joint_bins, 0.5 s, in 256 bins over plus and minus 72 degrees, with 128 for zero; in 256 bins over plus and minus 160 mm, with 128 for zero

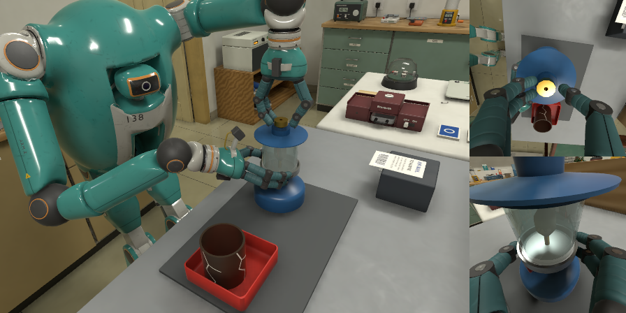R joints 41 21 -27 107 -136 45 -100, 537 59 102, 53 78 -33, 82 -57 -2, 82, tips 0 -52 146, 12 50 146, -12 44 146. L joints 108 42 -68 77 -84 98 71, 545 68 222, 1 0 -100, 98 20 1, 33, tips 0 26 146, 12 -24 147, -12 -24 146. Torso joints 449. Base. Camera 867 -438 500, -58 63 -53, 76 65 -5

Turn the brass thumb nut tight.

128 128 128 128 128 128 128 136 128 128 128 128 128 128 128 128 128 130 129 125 128 130 127 228 67 128 128 128 128 128 128 128 128 128 128 128 128 128
